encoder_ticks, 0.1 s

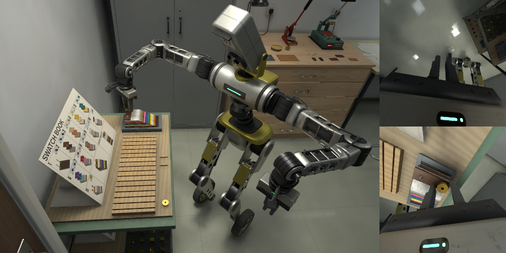R joints 111 82 -110 103 -87 90 -158, 386 -430 105, 1 0 -100, -3 -100 0, 35. L joints 114 72 -103 97 98 -99 25, 419 400 179, 0 0 -100, 1 -100 0, 14. Torso joints 394. Base. Camera 958 520 915, -56 -51 -65, -70 71 5
3306,2982,800,3225,1058,3068,253,35,3344,2868,881,3147,3168,918,2329,14,394,0,0,2048

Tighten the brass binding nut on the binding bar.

3305,2982,802,3225,1057,3068,270,17,3343,2868,881,3147,3168,918,2330,14,394,0,0,2048
